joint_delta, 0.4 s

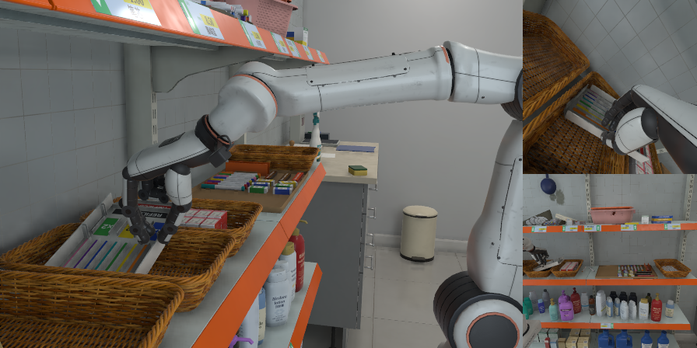R joints -8 -15 114 -34 44 2, 587 26 91, 17 -22 -96, 98 7 16, 9, tips 21 51 176, 33 82 178, 9 82 178, -14 57 94, -30 56 85. Torso joints 404. Base. Camera 223 804 357, 22 -96 -19, -97 -23 1

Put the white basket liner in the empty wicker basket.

R501518488497522495500t500499500i500500500m500501500r500500500l500500500 B500500500
